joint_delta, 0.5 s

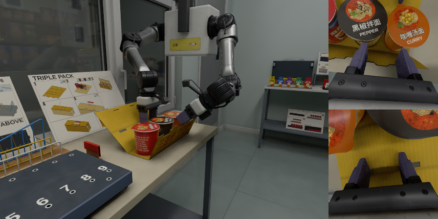R joints 77 -7 -121 53 -82 58 -30, 558 77 70, 0 2 -100, 100 2 0, 57. L joints 27 13 6 71 60 -103 91, 555 255 105, 2 -77 -64, -100 -2 0, 57. Torso joints 486. Base. Camera 1228 600 321, -81 -53 -24, -55 84 0

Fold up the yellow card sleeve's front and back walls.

R487517495504497477489492 L511513531412568497437492 B500500500
